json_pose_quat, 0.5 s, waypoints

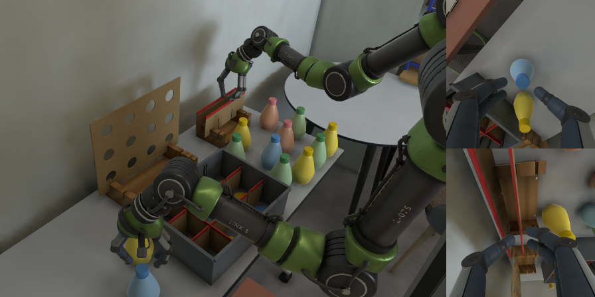R 690 -398 158, 5 36 -93, -99 14 0, 17, tips 0 -17 145, 12 17 146, -12 17 146. L 521 328 164, 0 0 -100, 84 55 0, 44, tips 0 31 145, 12 -30 147, -12 -30 146. Base. Camera 170 751 898, 32 -72 -62, -88 -47 8
{"right": {"position": [0.690, -0.398, 0.158], "rotation": [0.142, -0.643, 0.743, 0.122], "gripper": 0.017, "thumb": [0.000, -0.017, 0.145], "index": [0.012, 0.017, 0.146], "middle": [-0.012, 0.017, 0.146]}, "left": {"position": [0.521, 0.328, 0.164], "rotation": [0.000, -0.475, -0.880, 0.001], "gripper": 0.044, "thumb": [0.000, 0.031, 0.145], "index": [0.012, -0.030, 0.147], "middle": [-0.012, -0.030, 0.146]}, "base": [0.000, 0.000, 0.000]}

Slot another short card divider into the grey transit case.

{"right": {"position": [0.689, -0.397, 0.126], "gripper": 0.016, "thumb": [0.000, -0.016, 0.145], "index": [0.012, 0.015, 0.146], "middle": [-0.012, 0.015, 0.146]}, "left": {"position": [0.521, 0.329, 0.164], "rotation": [0.000, -0.475, -0.880, 0.002]}}
